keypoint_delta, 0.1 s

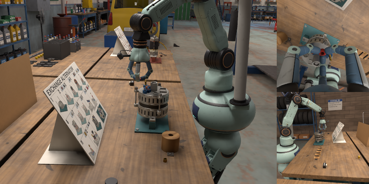R 11 337 1140, -1 100 0, 14 0 99, 13, tips 0 -16 132, 12 7 132, -12 7 132. Base. Camera 536, 1 32 95, 100 -3 0

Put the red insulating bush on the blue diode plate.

R518493525499500516506500488t500506496i491495493m509495493
